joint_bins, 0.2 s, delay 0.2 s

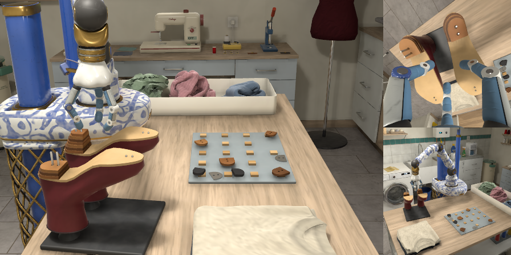R joints 87 26 15 92 -11 64 -99, 161 -470 275, -5 -1 -100, 86 50 -5, 57, tips 0 -36 146, 32 18 146, -32 18 146. Torso joints 591. Base. Camera 424 -1460 637, -3 93 -36, 100 3 -2

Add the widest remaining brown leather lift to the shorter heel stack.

104 117 126 144 132 123 192 98 128 128 129 130 130 129 126 129 129 128 128 128 128
